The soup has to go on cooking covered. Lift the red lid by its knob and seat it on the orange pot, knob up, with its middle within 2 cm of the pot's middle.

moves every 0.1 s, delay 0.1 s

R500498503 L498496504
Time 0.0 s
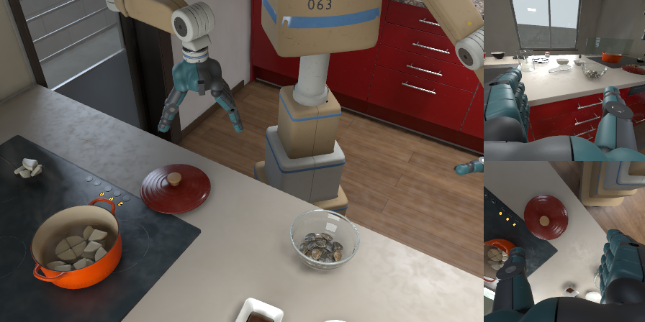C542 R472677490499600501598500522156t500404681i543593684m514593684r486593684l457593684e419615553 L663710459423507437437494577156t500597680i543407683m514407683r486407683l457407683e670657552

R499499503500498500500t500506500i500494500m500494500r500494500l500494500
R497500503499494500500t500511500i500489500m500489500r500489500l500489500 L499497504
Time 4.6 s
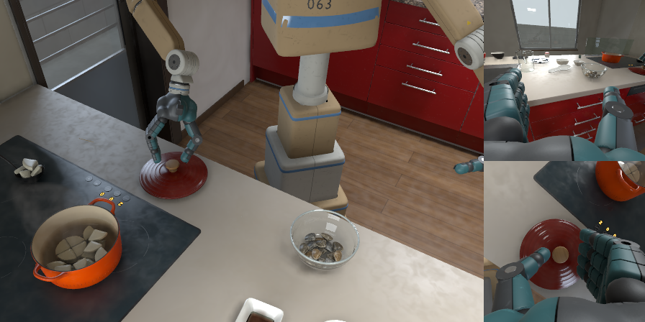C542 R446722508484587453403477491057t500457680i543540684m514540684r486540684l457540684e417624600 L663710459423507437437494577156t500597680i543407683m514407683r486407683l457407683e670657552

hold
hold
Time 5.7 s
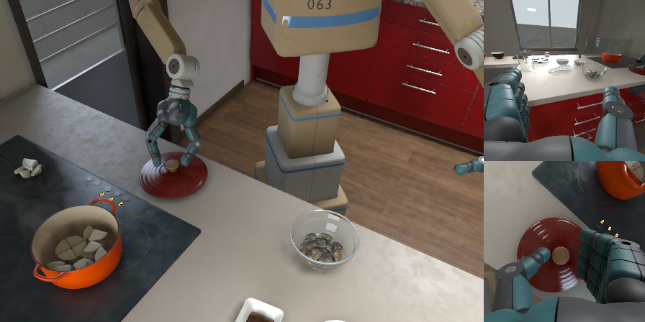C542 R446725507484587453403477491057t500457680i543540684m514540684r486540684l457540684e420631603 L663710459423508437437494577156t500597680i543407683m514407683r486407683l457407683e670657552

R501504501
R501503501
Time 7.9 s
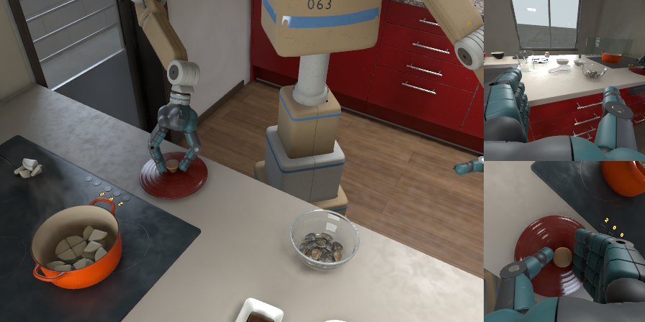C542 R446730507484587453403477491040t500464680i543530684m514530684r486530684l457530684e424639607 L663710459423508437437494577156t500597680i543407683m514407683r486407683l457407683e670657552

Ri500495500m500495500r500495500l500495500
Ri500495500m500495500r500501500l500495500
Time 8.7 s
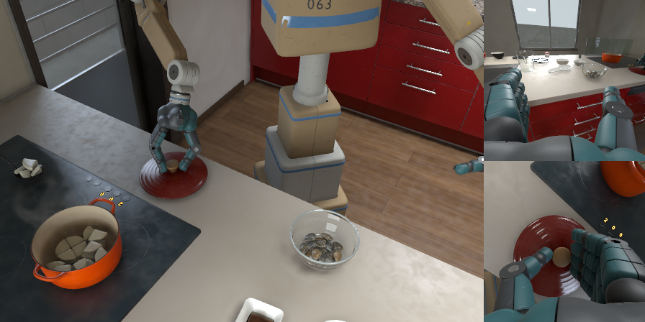C542 R445730507483587454403476490036t500461681i543523684m514523684r486523684l457523684e424639607 L663710459423508437437494577156t500597680i543407683m514407683r486407683l457407683e670657552

Ri500493499m500493499l500493499
hold
Ri500493499m500493499l500493499
Rt500501500
Ri500493499m500493499l500493499
hold
Rt500505499i500496499m500496499r500496499l500496499
Rt500512497i500493498m500493498r500493498l500493498
Rt500519495i500490497m500490497r500491497l500491497
Rt500520494i500490496m500490496r500490496l500490496
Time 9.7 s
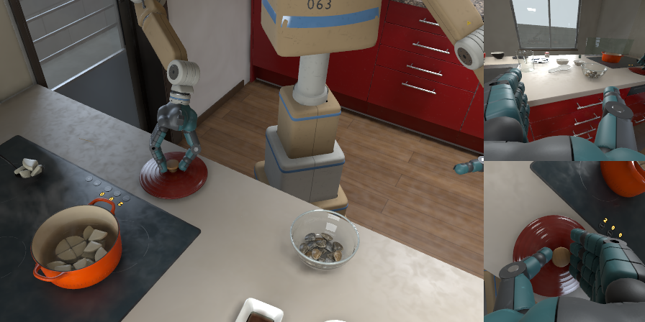C542 R445729507483587454403476490034t500462680i543522684m514522684r486522684l457522684e424639606 L663710459423508437437494577156t500597680i543407683m514407683r486407683l457407683e670657552

Rr500489496l500489496
hold
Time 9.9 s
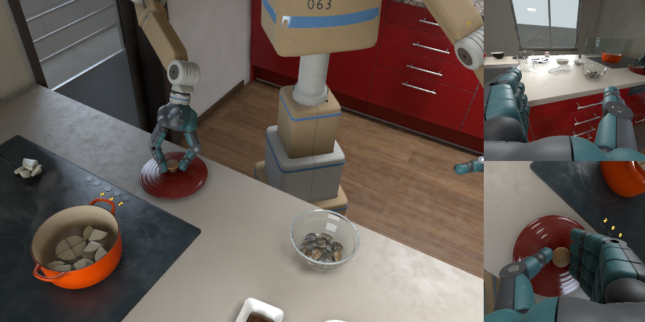C542 R445730507482587454404475490033t500463680i543522684m514522684r486522684l457522684e424639606 L663710459423508437437494577156t500597680i543407683m514407683r486407683l457407683e670657552

Ri500490497m500490497r500490497l500490497
hold
R502498502
R502494502
R502488500
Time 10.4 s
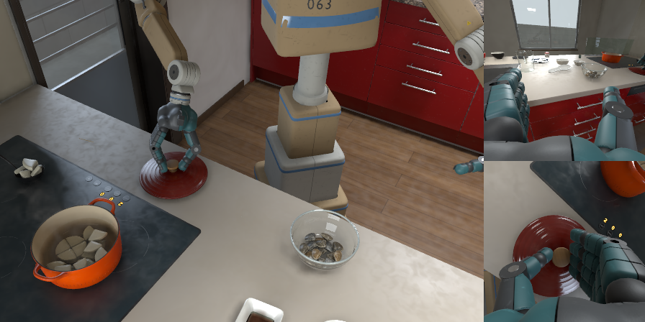C542 R445729507483587454403476490033t500463680i543522684m514521684r486522684l457521684e424638606 L663710459423508437437494577156t500597680i543407683m514407683r486407683l457407683e670657552

R502478495499502499500
R502470490500504500500
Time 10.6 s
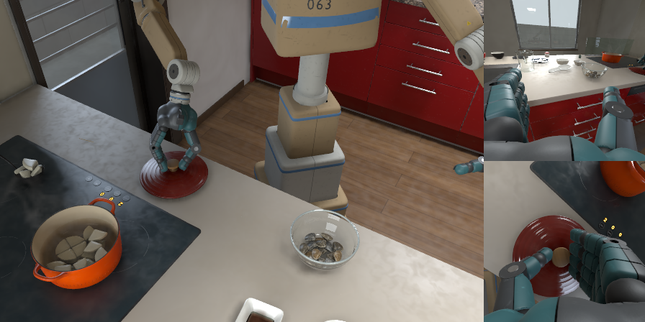C542 R445727507483587454403477491033t500462680i543521684m514521684r486521684l457521684e421634603 L663710459423508437437494577156t500597680i543407683m514407683r486407683l457407683e670657552

R501463484500505500500
R500459477500506500500
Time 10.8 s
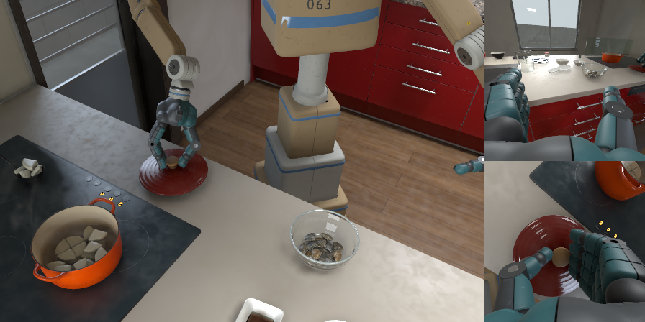C542 R445723505482587454403476494033t500462680i543521684m514521684r486521684l457521684e419631600 L663710459423508437437494577156t500597680i543407683m514407683r486407683l457407683e670657553

R498458470500506500500
R495461466500507500500
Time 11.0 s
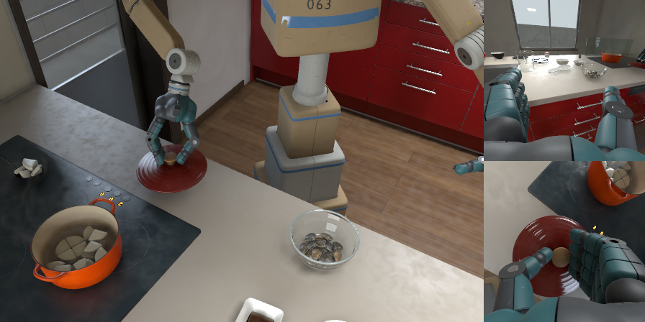C542 R445713498479587455403477499033t500462680i543521684m514521684r486521684l457521684e414615584 L663710459423508437437494577156t500597680i543407683m514407683r486407683l457407683e670657553

R488466462500507500500
R481472460500507500500
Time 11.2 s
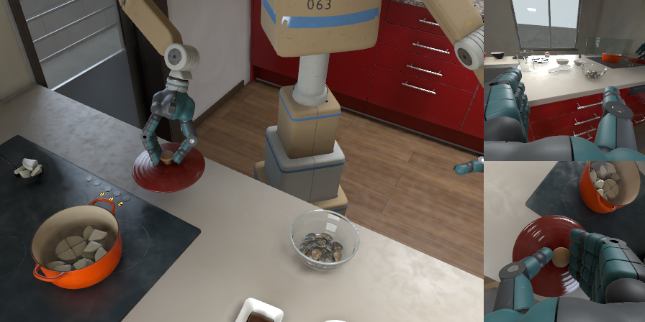C542 R444706490477587457403477505033t500462680i543521684m514521684r486521684l457521684e414608575 L663710459423508437437494577156t500597680i543407683m514407683r486407683l457407683e670657553

R474479460499508501500
R471486461499508501500
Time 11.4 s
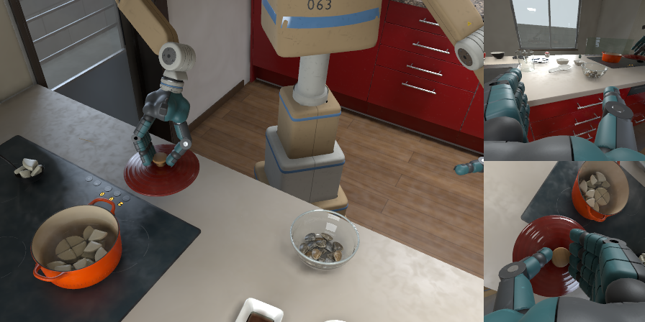C542 R439701480475587459403477510033t500462680i543521684m514521684r486521684l457521684e415611571 L663710459423508437437494577156t500597680i543407683m514407683r486407683l457407683e670658553

R468492461499507500500
R467495461499507500500
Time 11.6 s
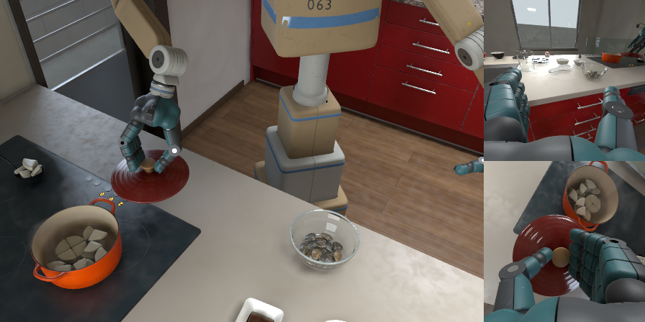C542 R432700471472587460404477516033t500462680i543521684m514521684r486521684l457521684e416620569 L663710459423508437437494577156t500597680i543407683m514407683r486407683l457407683e670658553

R467497463499506501500
R469498466499505501500
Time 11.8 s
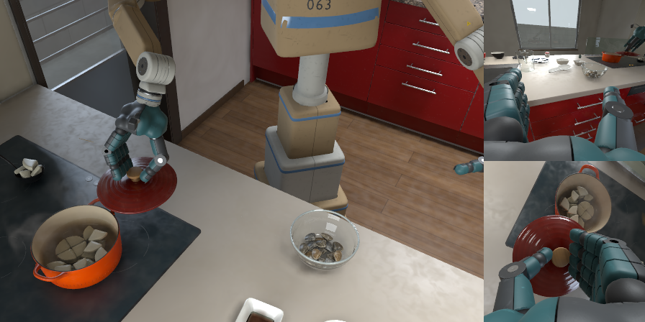C542 R424700462470588462405477521033t500462680i543521684m514521684r486521684l457521684e419629564 L663710459423508437437494577156t500597680i543407683m514407683r486407683l457407683e670658553

R471498469
R475498473
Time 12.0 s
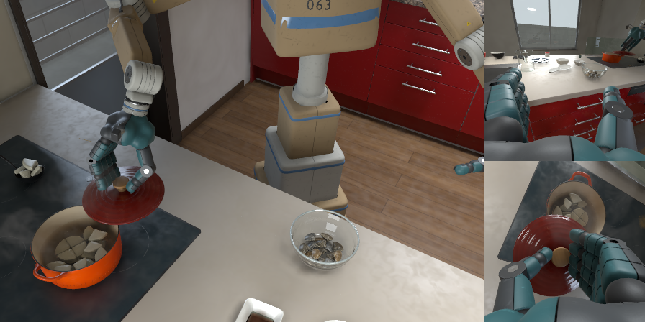C542 R417700454469588463406477524033t500462680i543521684m514521684r486521684l457521684e422635559 L663710459423508437437494577156t500597680i543407683m514407683r486407683l457407683e670658553

R480497479
R486496486
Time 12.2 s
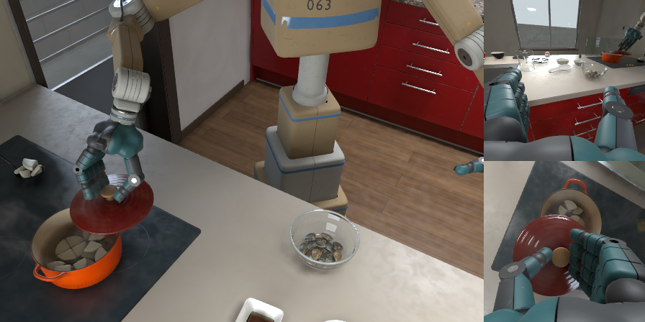C542 R412701448469588463406477524033t500462680i543521684m514521684r486521684l457521684e424638555 L663710459423508437437494577156t500597680i543407683m514407683r486407683l457407683e670658553

R492495493
R497495497
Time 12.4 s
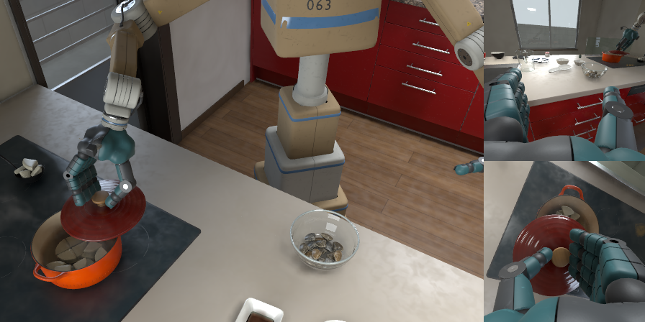C542 R409701445469588463406477524033t500462680i543521684m514521684r486521684l457521684e425639553 L663710459423508437437494577156t500597680i543407683m514407683r486407683l457407683e670658553

hold
R501495502
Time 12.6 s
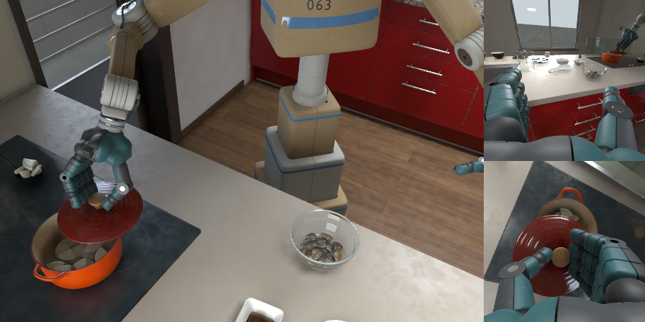C542 R409701444469587462406477524033t500462680i543521684m514521684r486521684l457521684e426639553 L663710459423508437437494577156t500597680i543407683m514407683r486407683l457407683e670658553

hold
hold
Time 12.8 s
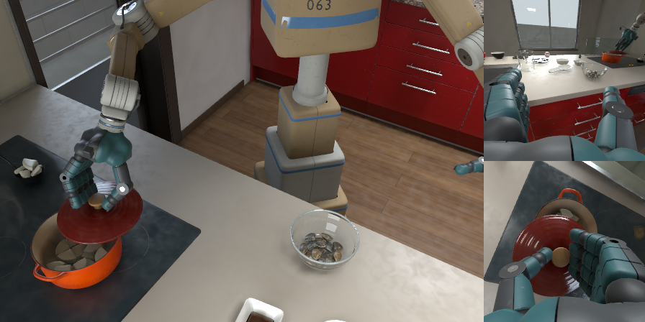C542 R409701444469587462406477524033t500462680i543521684m514521684r486521684l457521684e425639553 L663710459423508437437494577156t500597680i543407683m514407683r486407683l457407683e670658553

R500495502
R498495499
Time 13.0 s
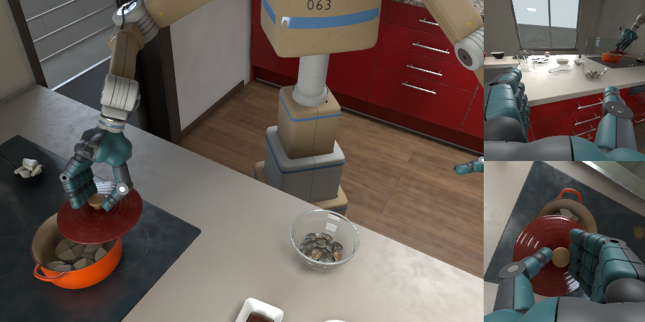C542 R408701444469587462406477524033t500462680i543521684m514521684r486521684l457521684e426639553 L663710459423508437437494577156t500597680i543407683m514407683r486407683l457407683e670658553

R495495496
R491495492
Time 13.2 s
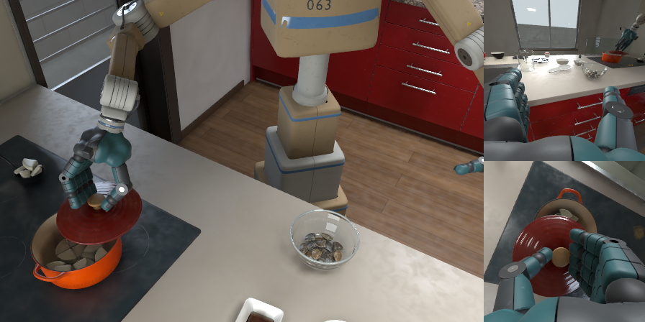C542 R407701443469587462406477524033t500462680i543521684m514521684r486521684l457521684e426640552 L663710459423508437437494577156t500597680i543407683m514407683r486407683l457407683e670658553

R489496489
R488496488
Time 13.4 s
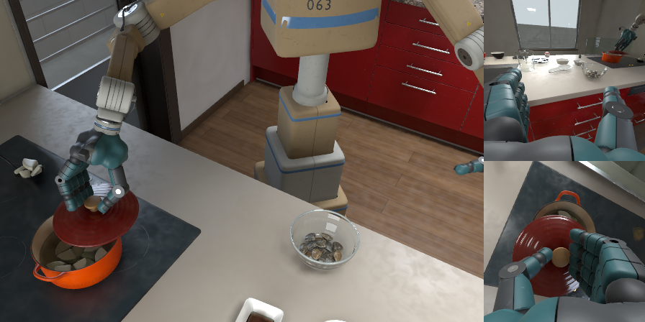C542 R405702441469587462406477524033t500462680i543521684m514521684r486521684l457521684e428641549 L663710459423508437437494577156t500597680i543407683m514407683r486407683l457407683e670658553

R487496487
R487495488
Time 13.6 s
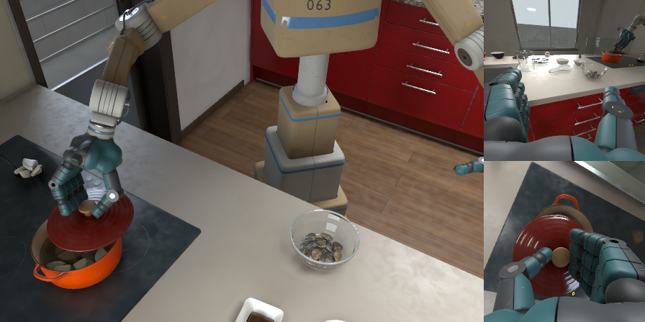C542 R403702438469587462406477524033t500462680i543521684m514521684r486521684l457521684e429641547 L663710459423508437437494577156t500597680i543407683m514407683r486407683l457407683e670658553

R488495488
R489495490
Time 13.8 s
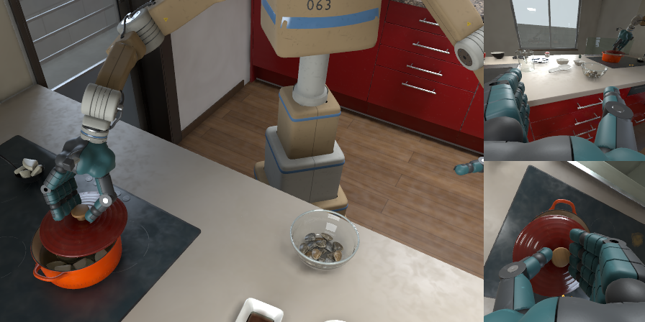C542 R399702434469587462406477524033t500462680i543521684m514521684r486521684l457521684e432642541 L663710459423508437437494577156t500597680i543407683m514407683r486407683l457407683e670658553

R492495492
R495496495
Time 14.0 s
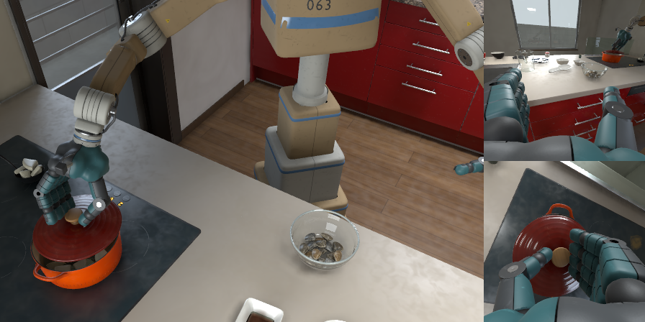C542 R396703432469587462406477524033t500462680i543521684m514521684r486521684l457521684e433642538 L663710459423508437437494577156t500597680i543407683m514407683r486407683l457407683e670658553

R498496498
R500499502
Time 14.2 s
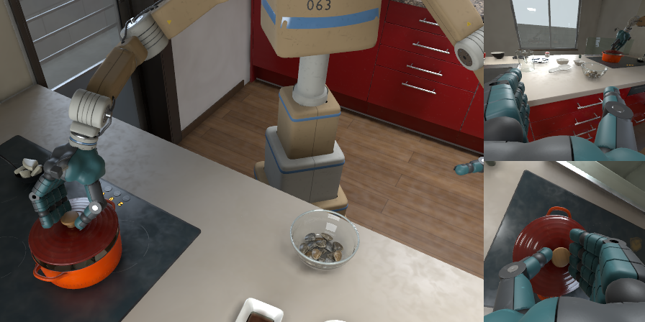C542 R395703430469587462406477524033t500462680i543521684m514521684r486521684l457521684e434642537 L663710459423508437437494577156t500597680i543407683m514407683r486407683l457407683e670658553

R501501503
R501503503
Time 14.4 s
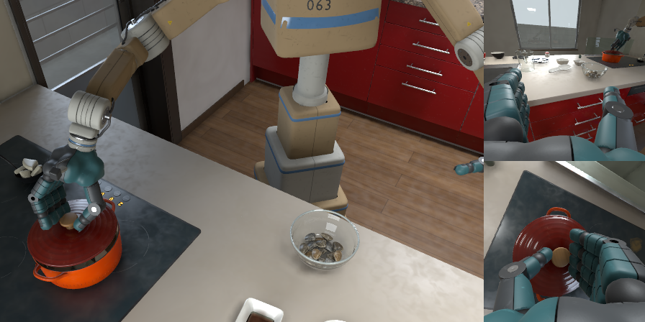C542 R395704430469587462406477524033t500462680i543521684m514521684r486521684l457521684e435643537 L663710459423508437437494577156t500597680i543407683m514407683r486407683l457407683e670658553

R502503502
R502501502
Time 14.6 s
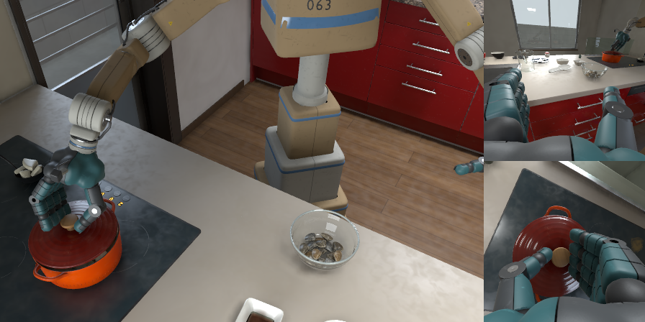C542 R395706430469587462406477524033t500462680i543521684m514521684r486521684l457521684e435643537 L663710459423508437437494577156t500597680i543407683m514407683r486407683l457407683e670658553

R502501502
R500500502
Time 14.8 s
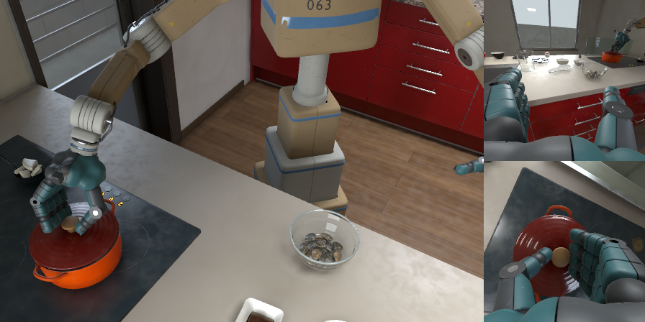C542 R395707430468587462406476524033t500462680i543521684m514521684r486521684l457521684e436644536 L663710459423508437437494577156t500597680i543407683m514407683r486407683l457407683e670658553

R501499503
hold
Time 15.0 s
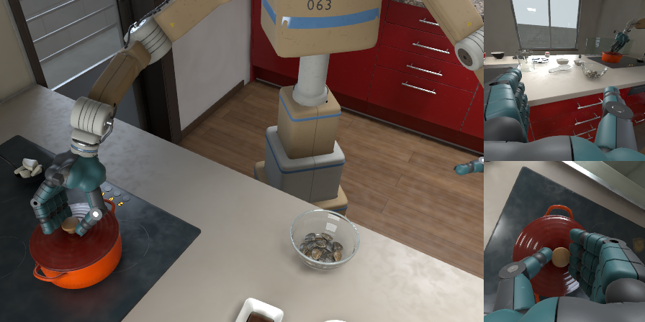C542 R395707430468587462406476524033t500462680i543521684m514521684r486521684l457521684e436644536 L663710459423507437437494577156t500597680i543407683m514407683r486407683l457407683e670658553

hold
R501502502t500510498i500496499m500496499r500496499l500496499
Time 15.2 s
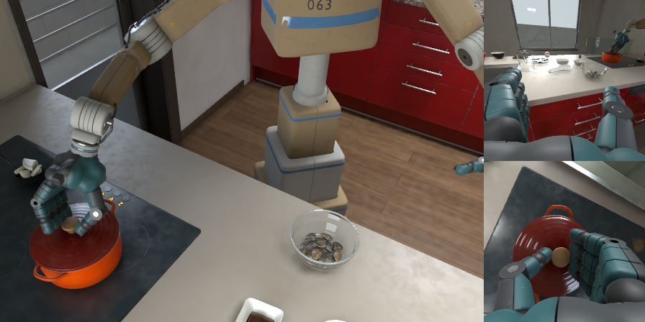C542 R395707430468587462406476524033t500462680i543521684m514521684r486521684l457521684e436644536 L663710459423507437437494577156t500597680i543407683m514407683r486407683l457407683e670658553

Rt500499500i500501500m500501500r500501500l500501500
hold
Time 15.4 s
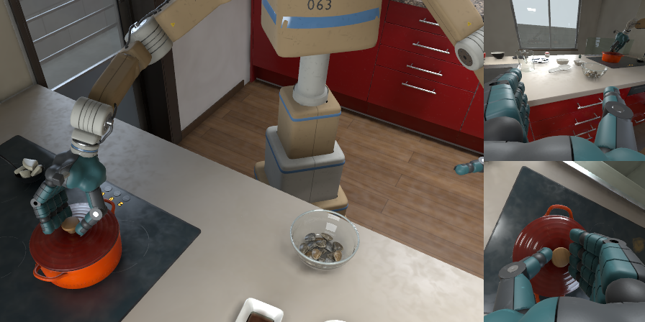C542 R395707430468587462406476524033t500462680i543521684m514521684r486521684l457521684e437644535 L663710459423507437437494577156t500597680i543407683m514407683r486407683l457407683e670658553

Rt500498500i500501500m500501500r500502500l500501500
R500502503t500498500i500502500m500502500r500502500l500502500
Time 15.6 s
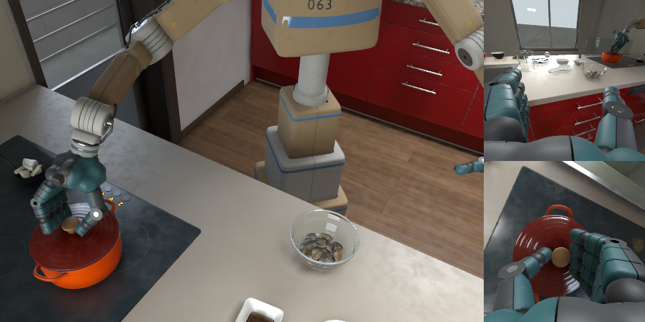C542 R395707430468587462406476524036t500460680i543522684m514522684r486522684l457522684e437644535 L663710459423507437437494577156t500597680i543407683m514407683r486407683l457407683e670658553

Rt500497500i500503500m500503500r500503500l500503500
Rt500491500i500512499m500512499r500509499l500509499
R501501503t500483500i500520499m500520499r500518499l500518499
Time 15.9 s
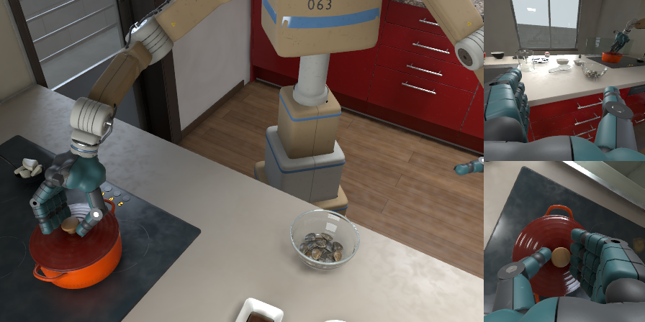C542 R395707430468587462406476524039t500459680i543524684m514524684r486524684l457524684e437644535 L663710459423507437437494577156t500597680i543407683m514407683r486407683l457407683e670658553

R501496503t500475500i500521500m500521500r500518500l500519500
R502488504t500468498i500520500m500520500r500520500l500521500
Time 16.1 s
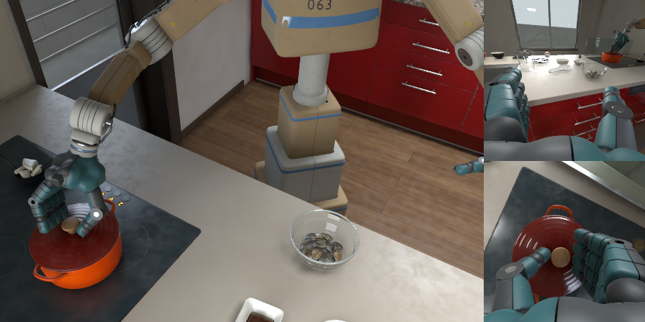C542 R395707430469587462406477524051t500456680i543532684m514532684r486532684l457532684e436644536 L663710459423507437437494577156t500597680i543407683m514407683r486407683l457407683e670658553

R503476505t500469498i500521500m500521500r500521500l500521500
R506464509t500487500
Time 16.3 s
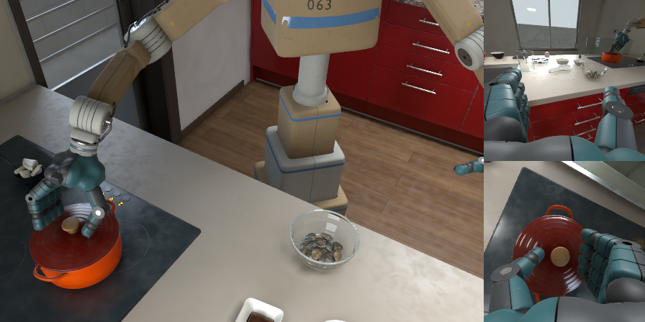C542 R395705430469587462406477525086t500436680i543548684m514548684r486548684l457548684e434642537 L663710459423508437437494577156t500597680i543407683m514407683r486407683l457407683e670658553

R513460517t500499501
R519460525501500499500t500506501
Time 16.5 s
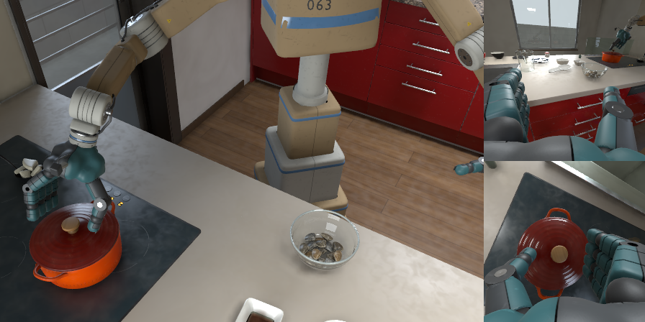C542 R397697432468587462406476525106t500426680i543558684m514558684r486558684l457558684e430638542 L663710459423507437437494577156t500597680i543407683m514407683r486407683l457407683e670658553

R524465531t500508501
R527471533502500498500t500507500
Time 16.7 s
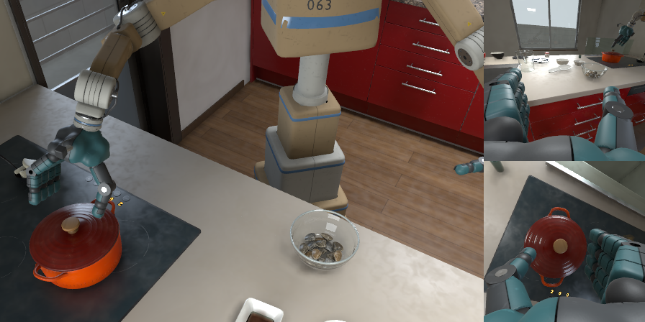C542 R401689437468587462406476525105t500429680i543560684m514560684r486560684l457560684e424631548 L663710459423507437437494577156t500597680i543407683m514407683r486407683l457407683e670658553

R524477531t500506500
R519481525
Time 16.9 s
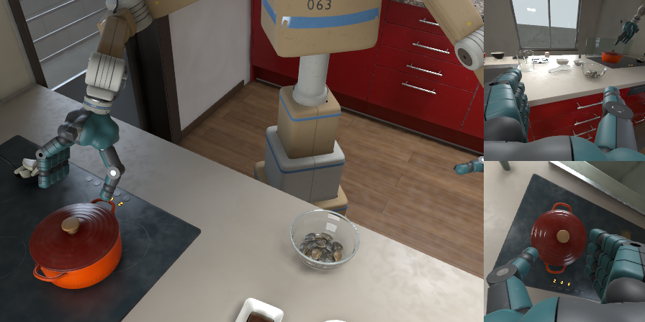C542 R407683444469588463406477524101t500433680i543560684m514560684r486560684l457560684e420623553 L663710459423507437437494577156t500597680i543407683m514407683r486407683l457407683e670658553

R512488516501500498500
R507493509
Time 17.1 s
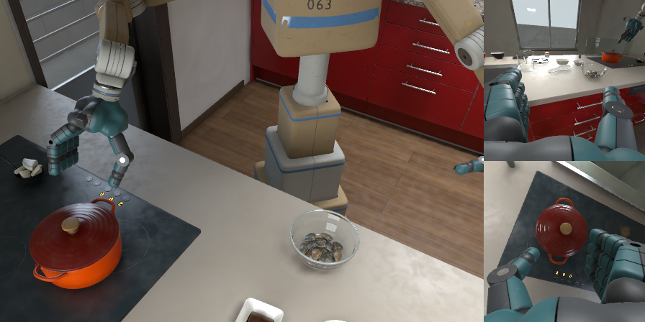C542 R411680449469588463406477524099t500435680i543560684m514560684r486560684l457560684e418617556 L663710459423507437437494577156t500597680i543407683m514407683r486407683l457407683e670657553

R503496505
hold
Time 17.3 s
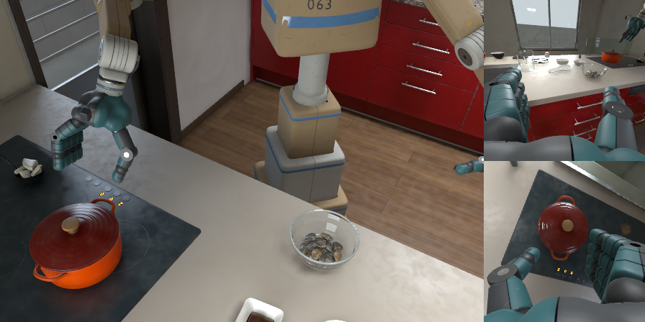C542 R412680450470588464406478524099t500435680i543560684m514560684r486560684l457560684e418615556 L663710459423507437437494577156t500597680i543407683m514407683r486407683l457407683e670657553

hold
hold
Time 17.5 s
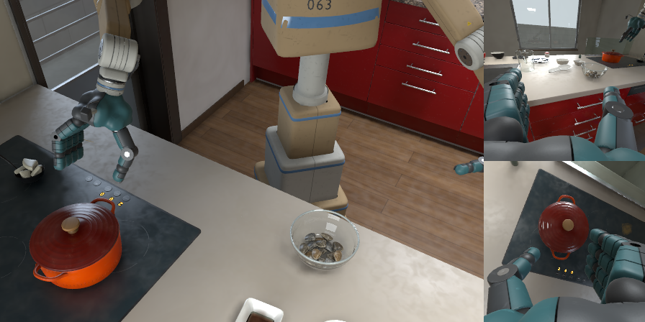C542 R412680450470589464405478524098t500436680i543560684m514560684r486560684l457560684e418615556 L663710459423508437437494577156t500597680i543407683m514407683r486407683l457407683e670657553

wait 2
R500497503
hold
